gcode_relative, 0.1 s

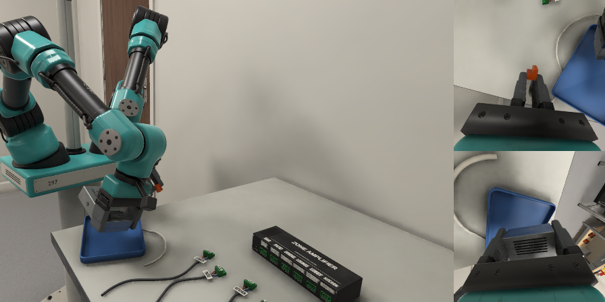R 693 -243 70, -15 -30 -94, 5 -95 30, 74. L 623 -83 93, 64 17 -75, -14 -93 -34, 14. Camera 1327 -603 438, -64 72 -27, 74 67 5

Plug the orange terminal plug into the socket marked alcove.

T1 G91 G1 X-0.8 Y0.3 Z-0.8 A0.0 B0.0 C0.0 S64.0
T2 G91 G1 X-3.3 Y-3.1 Z4.5 A2.7 B-2.6 C-4.7 S0.0
